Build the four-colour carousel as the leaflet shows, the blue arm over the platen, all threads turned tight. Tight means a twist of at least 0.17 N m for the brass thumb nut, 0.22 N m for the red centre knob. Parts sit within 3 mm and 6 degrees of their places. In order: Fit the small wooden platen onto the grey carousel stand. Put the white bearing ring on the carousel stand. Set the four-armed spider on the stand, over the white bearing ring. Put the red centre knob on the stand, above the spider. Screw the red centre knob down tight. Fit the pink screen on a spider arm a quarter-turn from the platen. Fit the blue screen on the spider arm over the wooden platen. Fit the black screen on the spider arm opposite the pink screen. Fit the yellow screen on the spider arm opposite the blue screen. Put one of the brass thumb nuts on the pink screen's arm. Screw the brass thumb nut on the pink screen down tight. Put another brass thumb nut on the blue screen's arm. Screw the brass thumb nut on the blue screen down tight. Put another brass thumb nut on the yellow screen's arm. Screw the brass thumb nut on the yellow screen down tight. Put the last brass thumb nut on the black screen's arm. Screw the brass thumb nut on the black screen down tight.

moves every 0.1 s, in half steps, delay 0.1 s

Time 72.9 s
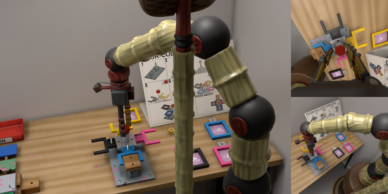C533 R466731560500600500497500600050e531614492

R503496497500384500500
R504496499500384500500
R504496499501382499500
R503496500501382499500
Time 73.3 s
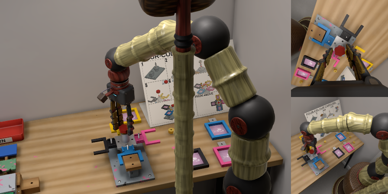C533 R466731560500600500421500562050e531614492

R503496497499382499500
R503496497499382499500
R503498500500384500500
R503498500500384500500
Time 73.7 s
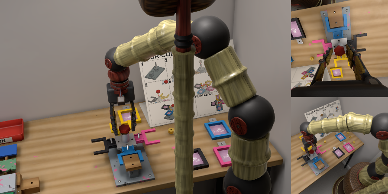C533 R466731560501600500403501477050e531614492

R503496500501382499500
R501496499501382499500
R503496497500384497500
R501496499499384499500
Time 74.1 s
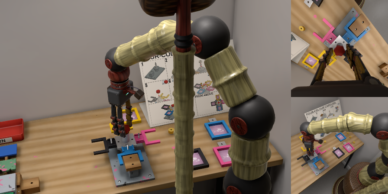C533 R466731560501600501457501410050e531614492

R501496499500382500500
R503496500500382500500
R503496497500384500500
R501498499500384500500
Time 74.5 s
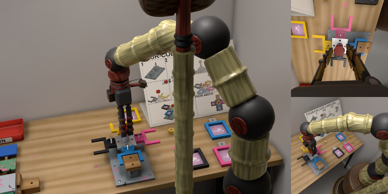C533 R466731560501600501543500410050e531614492

R501498499501382499500
R501496499501382499500
R500496497500386500485
R503496497500400500500
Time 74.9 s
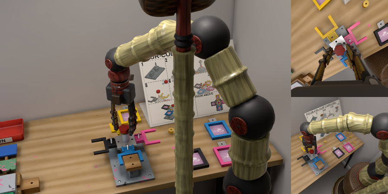C533 R466731560500600501597500477050e531614492

R503496497500426500500
R501496499500488500500
R501496499500548500500
R501498499500588500500
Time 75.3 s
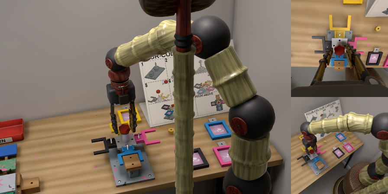C533 R466731560500600501597500524046e531614492

R503498497501610501500
R503498497501616501500
R503498497500618503494
R504496499499618501500
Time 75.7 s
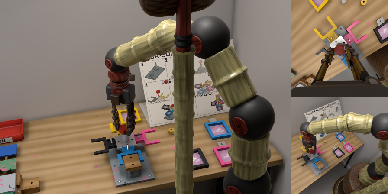C533 R466731560500600501587500451039e531614492

R506496497499618501500
R504496496500618500500
R504496496500618500500
R504496496500616500500
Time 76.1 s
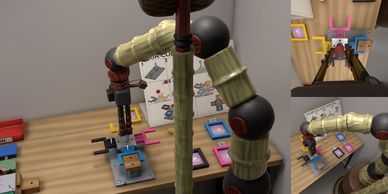C533 R466731560501600501516501401039e531614492

R504496496500616503500
R504496496500618503500
R503496494499618501500
R503496494499618501500
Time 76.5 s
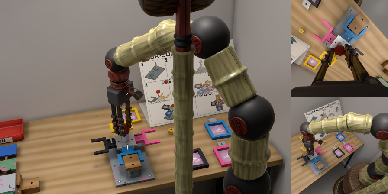C533 R466731560501600501433501426039e531614492

R503496494499618501500
R503496494499616501500
R503496494500616503500
R503496494500618503500
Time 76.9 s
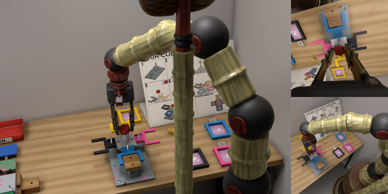C533 R466731560502600501400502505039e531614492

R501496496500618503500
R501496496500618503500
R501496496500618503500
R501496496500618503500
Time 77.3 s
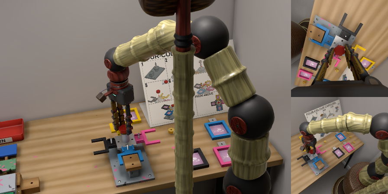C533 R466731560501600500441501581039e531614493

R501496496501614501511
R501496496501600501500
R506496497500472500500
hold
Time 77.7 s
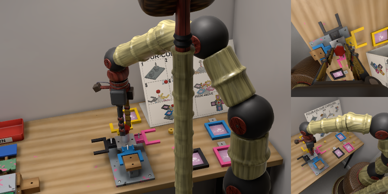C533 R465731561501600500520500598040e531614493

R501496499
hold
hold
R501496499500500500480
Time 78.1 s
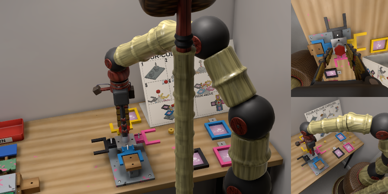C533 R466731560501600500490500600050e531614493

R503496497
hold
hold
hold
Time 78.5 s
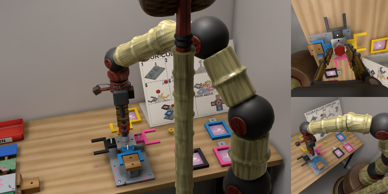C533 R466731560501600500490500600046e531614493

hold
R503496497
hold
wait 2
R503496497500506500500
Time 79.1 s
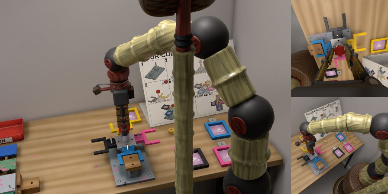C533 R466731560501600500490500600039e531614493

R503496497500512500500
R503496497500514500500
R503496497499514501500
hold
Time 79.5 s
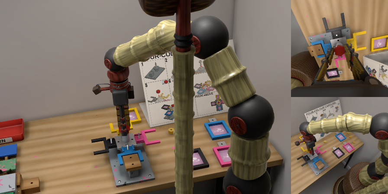C533 R466731560501600500496500600039e531614493

hold
R503496497500504500511
hold
hold
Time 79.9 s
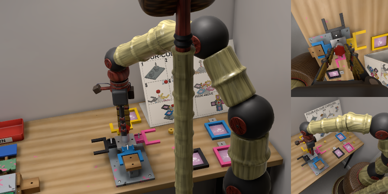C533 R466731560501600500499500600039e531614493

hold
hold
hold
hold
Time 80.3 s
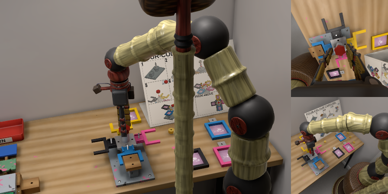C533 R466731560501600500500500600050e531614493

hold
R504486499
R507474499501498501500
R517458497503492503500
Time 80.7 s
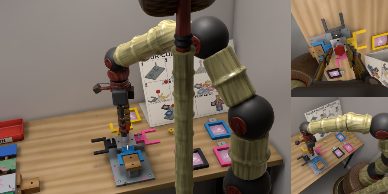C533 R466731560501600499500501600050e531614493

R531450497506484503500
R552454495513472507500
R572470495521462510540
R585484494528456511540
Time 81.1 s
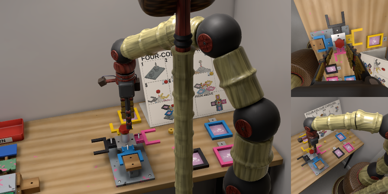C533 R472722560497600505487495599050e539610485

R589496495533454510540
R592508495534452505540
R595518495531452500540
R599524496523452489540
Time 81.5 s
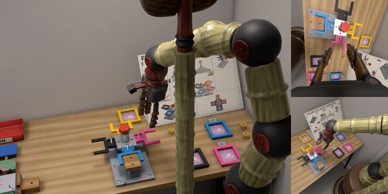C533 R491721559484596525456471585058e557608466

R602528496518452479536
R602534494513450473500
R603536492510452470500
R602538494507452470500
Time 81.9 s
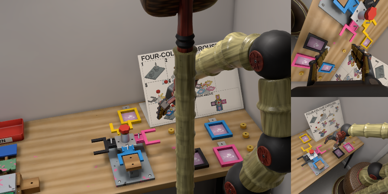C533 R513728558484593532425467557092e562609455

R602540494503452469500
R602542494498454470500
R602544494496454473500
R599546494496452476500
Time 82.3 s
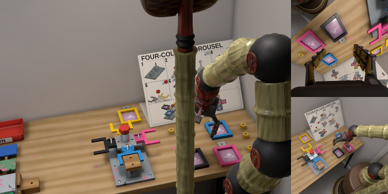C533 R535737557491595531405483525102e560610454

R595546492498454479500
R582542494501462484500
R564538495504470490500
R540530497503482494500
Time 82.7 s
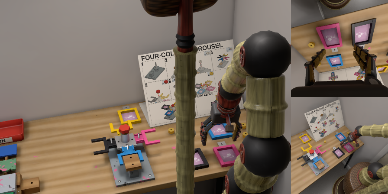C533 R554748556494596527400497491102e558611460

R521520498501492496500
R508510500
hold
hold
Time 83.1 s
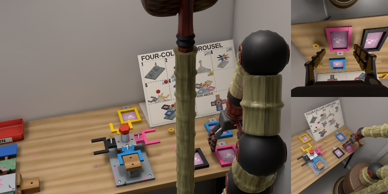C533 R560753556494596528402500482102e558612463

hold
hold
hold
R500496500500498500500
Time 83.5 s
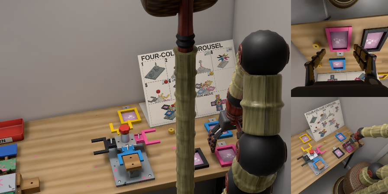C533 R560753556495596528402500482102e558612463

hold
R500498500500500500500
R501498499
hold
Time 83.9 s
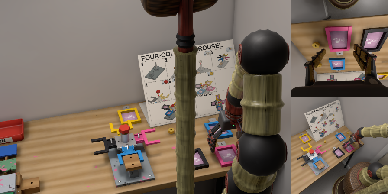C533 R559753556495596528402500481102e558612464

hold
R501502499
R501508499
R500516497
R501522496
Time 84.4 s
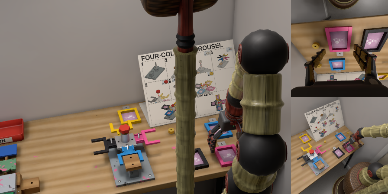C533 R559754556495596528402500481102e558612465

R501520496
R501510499501502501500
R501502499
hold
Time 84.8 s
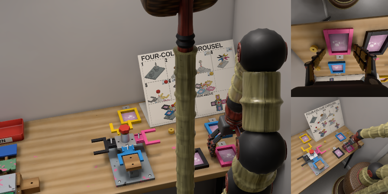C533 R559758556495596529402500482102e558613468

hold
R501498499500500500473
hold
hold
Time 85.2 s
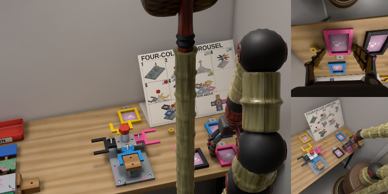C533 R559759556495596529402500482102e558613468

hold
hold
hold
hold
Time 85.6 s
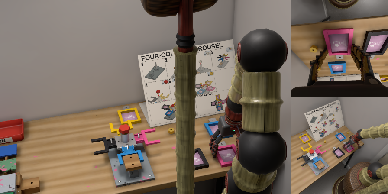C533 R559759556495596529402500482085e558613468

hold
hold
hold
R499488499500498500500
R493476499500494500500
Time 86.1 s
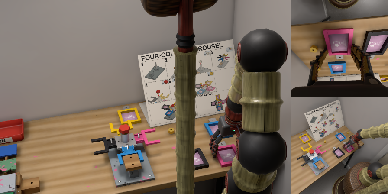C533 R559758556495596529402500482084e558613468

R479462502499486499500
R462452505496474499500
R442450508493460496500
R425452510493452496500
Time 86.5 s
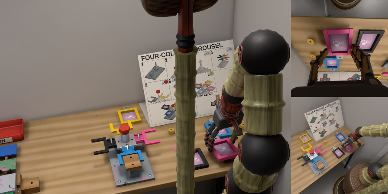C533 R553750557492596526405501468084e558612464

R415454512494446497500
R414456511494442500500
R414458511494442500500
R414464511494442503500
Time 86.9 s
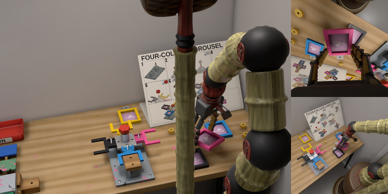C533 R535741559487598517426502432084e558610465

R412466512496442504500
R412468512497440506500
R412472512499440507500
R412476512500442508500
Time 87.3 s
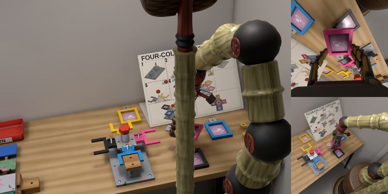C533 R515734562481598506463499407084e556610472

R414480511501442510500
R417486511503444511500
R428494508503452511500
R443502506501462510500
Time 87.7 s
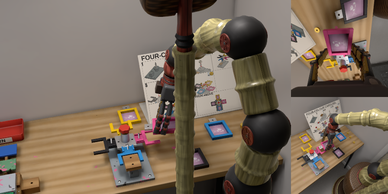C533 R496731565474597497504498400084e551611482

R465510505501476507500
R482512502501488504500
hold
R501498499501498501500
